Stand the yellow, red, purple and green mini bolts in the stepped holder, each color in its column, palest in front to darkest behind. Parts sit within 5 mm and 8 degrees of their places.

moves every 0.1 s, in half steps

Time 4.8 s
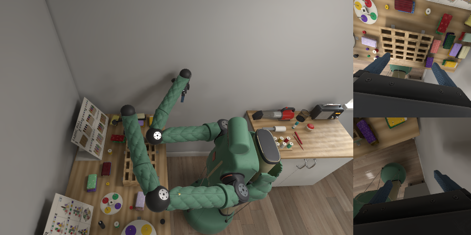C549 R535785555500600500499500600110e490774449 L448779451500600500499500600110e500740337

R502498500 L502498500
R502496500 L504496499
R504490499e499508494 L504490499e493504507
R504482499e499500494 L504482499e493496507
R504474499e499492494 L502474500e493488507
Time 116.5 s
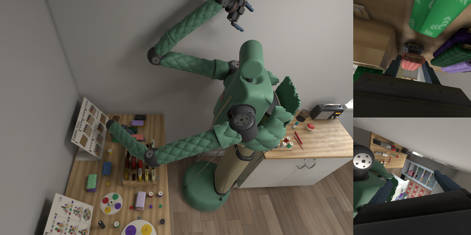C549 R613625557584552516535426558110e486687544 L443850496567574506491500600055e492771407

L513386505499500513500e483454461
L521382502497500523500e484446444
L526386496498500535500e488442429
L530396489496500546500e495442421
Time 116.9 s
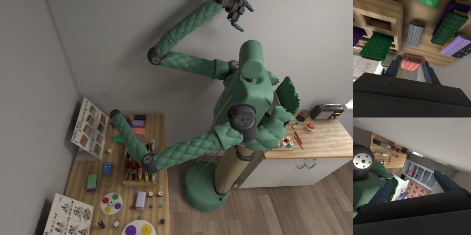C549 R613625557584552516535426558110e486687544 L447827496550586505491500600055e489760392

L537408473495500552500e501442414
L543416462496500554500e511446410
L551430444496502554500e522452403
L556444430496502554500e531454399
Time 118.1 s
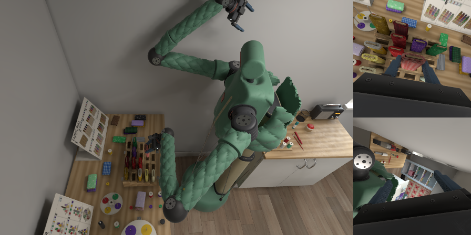C549 R613625556584552516535426558110e486688544 L474815445434575495492500600055e521744328

L518552416497500533500
L513556430498502517500
L507544457
L502526481
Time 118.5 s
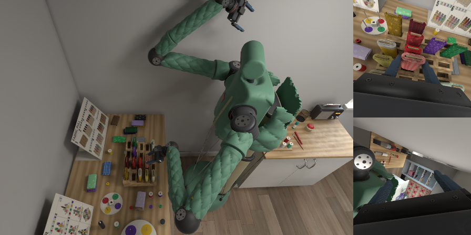C549 R613625556584552516535426558110e486688544 L476825432426567495493500600055e534747318

L500510498
hold
L503496503
hold
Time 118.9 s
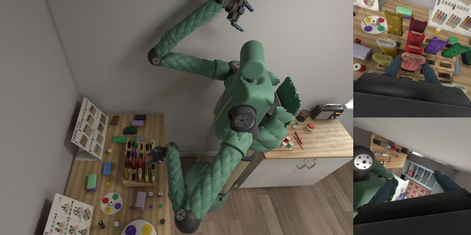C549 R613625557584552516535426558110e486688544 L476826432426568495493500600055e535748318

hold
hold
L503496503
hold
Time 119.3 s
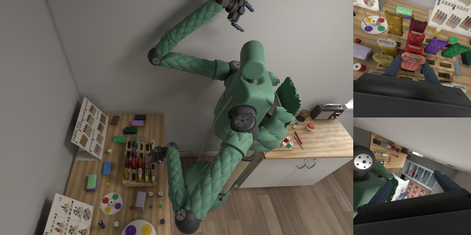C549 R613625556584552516535426558110e486688544 L476826432426568495493500600055e535748318

hold
L503498503
hold
hold
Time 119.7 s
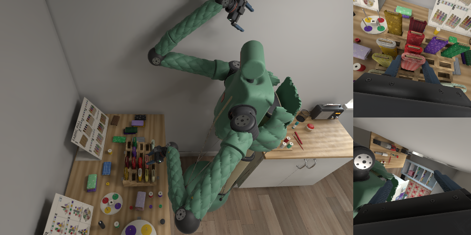C549 R613625556584552516535426558110e486688544 L476826432426568495493500600055e534748318

L500506502500500502500
L501516504
L501528504498500502500e488512513
L501534504
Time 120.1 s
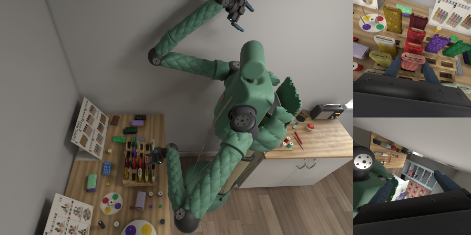C549 R613625556584552516535426558110e486688544 L476831433426567495493500600055e534750319

L500534502
L504530501
L502536500
L496526501
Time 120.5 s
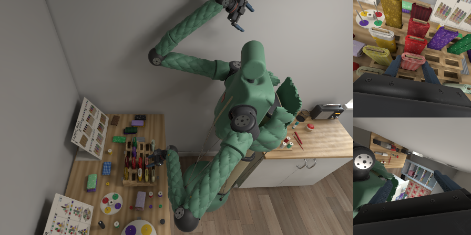C549 R613625556584552516535426558110e486689544 L476837433426567494493500600055e534753321

L500510502
L502502502500498502515
hold
hold
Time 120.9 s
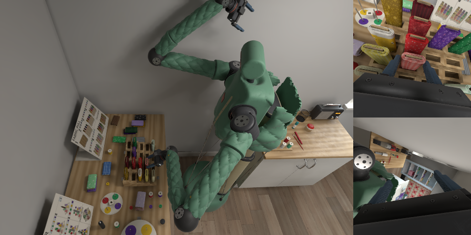C549 R613625556584552516535426558110e486688544 L476838433426566494492500600069e534754321

hold
hold
L504488501
L507474503e494486499
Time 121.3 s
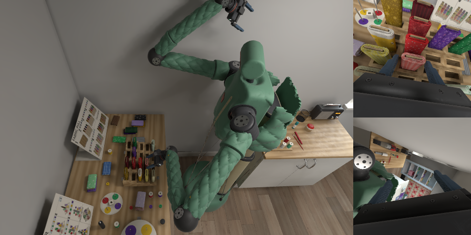C549 R613625556584552516535426558110e486688544 L476838432426566494492500600070e534754321

L509442504e494472493
L506412511498502500500e490462492
L493402532487512499500e471464506
L478412556477526497500e443462531
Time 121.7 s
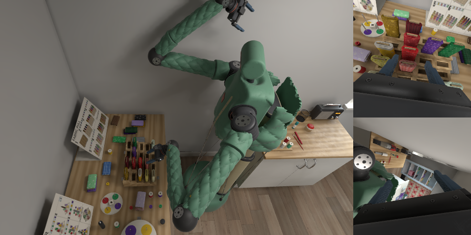C549 R613625556584552516535426558110e486688544 L475821437425567495498505600070e532748320

L470434576462542496500e423462550
L471458580452552496500e417460559
L471474584446558496500e414460566
L473480582446558496494e416454572
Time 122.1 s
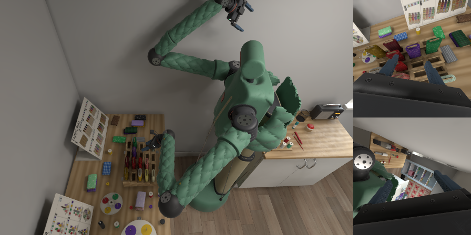C549 R612625557584552516535426558110e486688544 L469814453427568500534537587070e515740332

L477486583446560496500e417450578
L478488585445560494500e417444586
L477494583445558494500e422444591
L476496585445560494500e423434599
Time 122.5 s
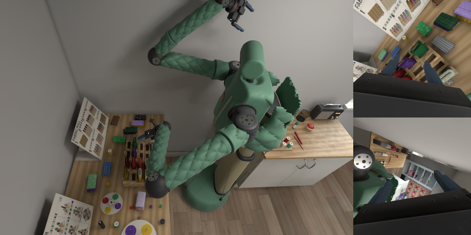C549 R613625556584552516535426558110e486688544 L464813470430571503565562545064e499729349

L476504585445560494500e428434608
L475506583446560496500e435434606
L475508583446562496500e440432620
L476510579446558496500
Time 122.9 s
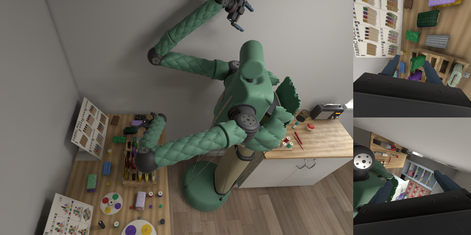C549 R612625557584552516535426558110e486688544 L458814487434575505574566489064e485714372

L476514579445558494500
L478518579445560494500
L474520577445560494500e471462621
L474526575445560494500e479492609
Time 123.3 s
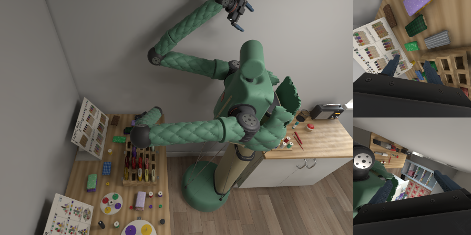C549 R613625557584552516535426558110e486687544 L452819503438579501560548436064e477702397

L475536571445560494500e484508604
L473540565448560495500e489528590
L472550557448560495500e494552573
L473564547452554496500e498580556
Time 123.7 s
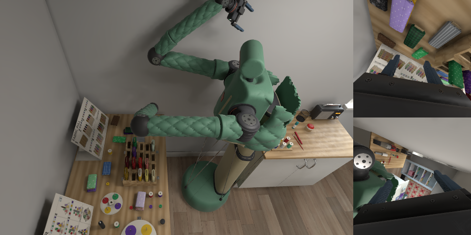C549 R613626557584552516535426558110e486688544 L446829516441581496527515405064e475707416

L474570532463542498500e502584545
L478574519475528499500e503572542
L489558505489514498500
L496534499
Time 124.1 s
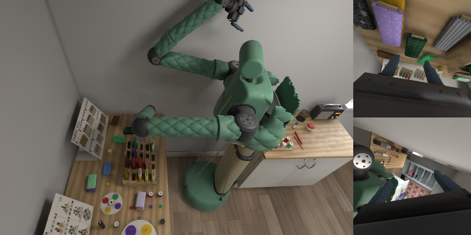C549 R613625557584552516535426558110e486687544 L442843520441581494510500400064e475719424

L501512496
hold
hold
L502498500
hold
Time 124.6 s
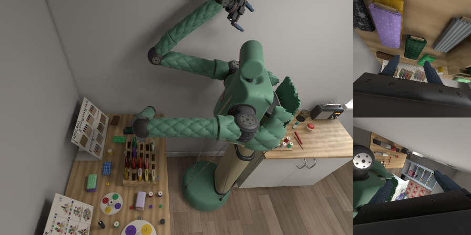C549 R613625557584552516535426558110e486687544 L442844519441581494510500400064e476721424

hold
L502498498
L501498496
hold
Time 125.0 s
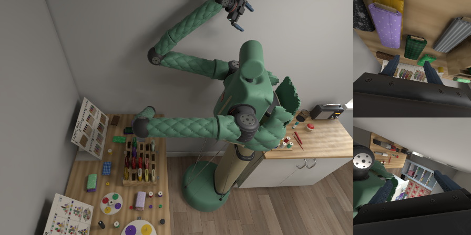C549 R613625557584552516535426558110e486687544 L442844519441581494510500400064e476721424

hold
hold
L505510497e505538493
L505526497e509564484
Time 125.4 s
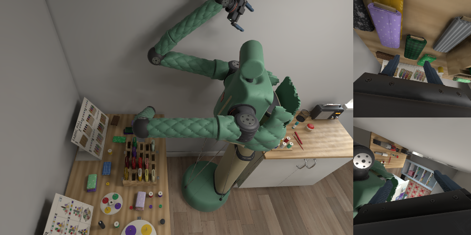C549 R613625557584552516535426558110e486687544 L442845519441581494510500400064e476722423

L507542494e510568490
L505544495
L503540497
L502532498
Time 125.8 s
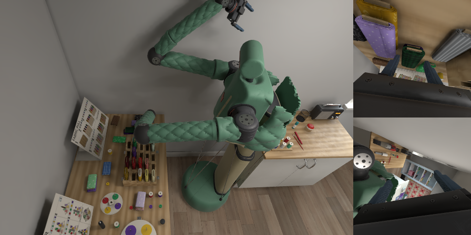C549 R613625557584552516535426558110e486687544 L442854519441581494510500400064e477733422

L504522499
L504510499500500500460
L502500500500500500460
L502498498500500500460
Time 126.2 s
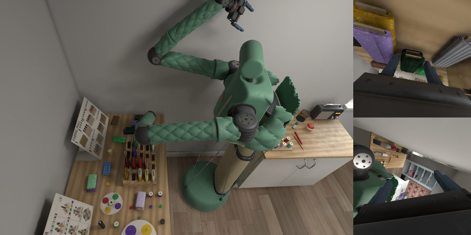C549 R613625557584552516535426558110e486687544 L443857519442581494510500400056e478735422

L502498498500500500460
L502496498500500500490
L502488498500500500490
L501474496500500502490
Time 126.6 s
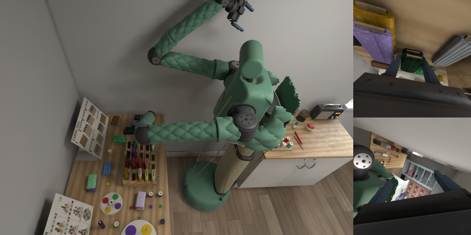C549 R613625557584552516535426558110e486687544 L443856519442581494510500400055e478735422

L497446486504494501500
L492424475513488501500
L492424471529470502500e501484432
L492436473546454504500e509514422
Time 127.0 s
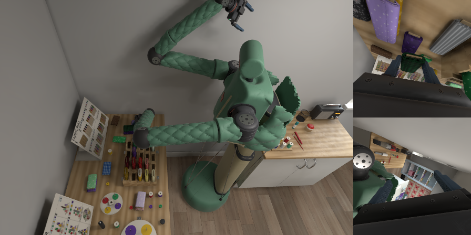C549 R613625557584552516535426558110e486687544 L441843514441581497524514404055e477729412

L494448475557444506500e518538414
L492452475559442507500
L490454475559442507500
L490456475557444506500
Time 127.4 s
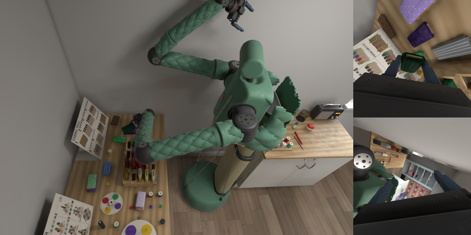C549 R613625557584552516535426558110e486687544 L439833509438578505557550435055e481737394

L492458473557444506500
L492458473557442506500e534556439
L494458471559442507500e537558445
L493458469559442507500e540560448
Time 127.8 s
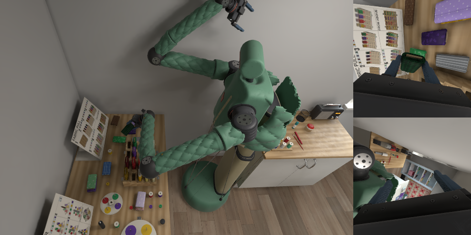C549 R613625557584552516535426558110e486687544 L437825503432572509571569488055e489748380

L495462466557442506500e541562454
L496462464557442506500e542562460
L498462464557442508500e543562464
L500462463557442508500e544560468
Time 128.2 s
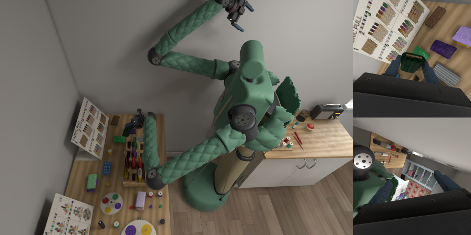C549 R613625556584552516535426558110e486687544 L436818496425566508562565544055e497760370

L502464463559442507500e543560474
L502464461559442505500
L504464460559442505500
L504464462557442506500
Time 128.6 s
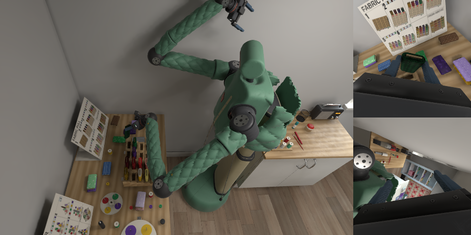C549 R613625556584552516535426558110e486687544 L436811487421561503533538586055e507772364

L505464460557440508500e541556493
L507462457555444508500e538548494
L511456448546454506500e535532482
L514458444531468503500e530516471
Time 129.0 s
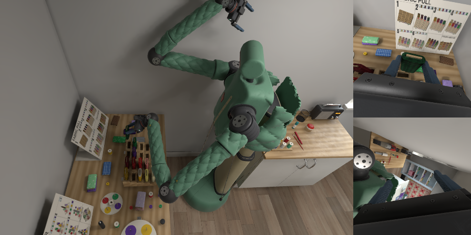C549 R613625557584552516535426558110e486688544 L437803477419559495497505600055e516781361

L512468454517482502500e521502473
L508488474
L504496491
hold
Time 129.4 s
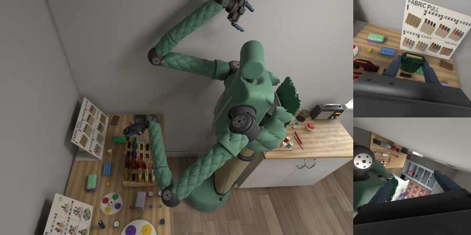C549 R613625556584552516535426558110e486688544 L438801472419558494492500600055e519781356

hold
L502498502
L504500501
L504514501
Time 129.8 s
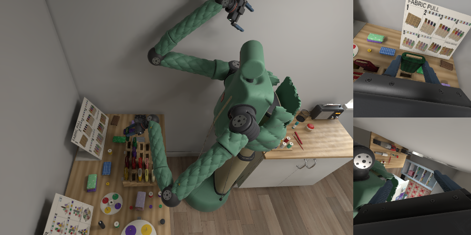C549 R613625556584552516535426558110e486688544 L438801472419558494492500600055e519781356

L504534501
L502560502e511518506
L502572502e514520507
L503576503e516524509
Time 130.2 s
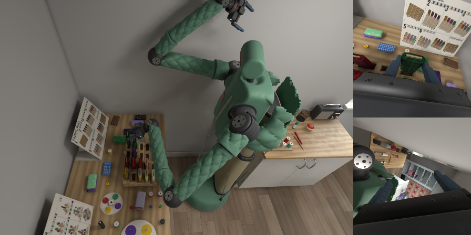C549 R613625556584552516535426558110e486688544 L438814471419558494492500600055e522785356

L505572503500502498500e514524509
L505560503
L504546501
L502532502
